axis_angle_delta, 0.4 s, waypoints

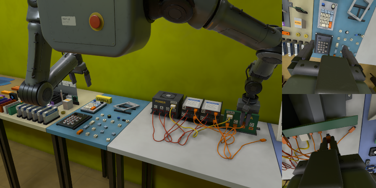R 474 -514 85, 14 1 -99, 0 -100 -1, 13. L 305 350 223, 26 0 -97, 0 -100 0, 94. Base. Camera -579 -399 593, 85 37 -36, 40 -92 1

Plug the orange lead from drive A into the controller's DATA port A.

right position: 1.0 -0.5 -3.9; rotation: -0.79 -0.61 0.02 0.6; gripper: 0.0
left position: 0.0 0.0 0.0
base: 0.0 0.0 0.0
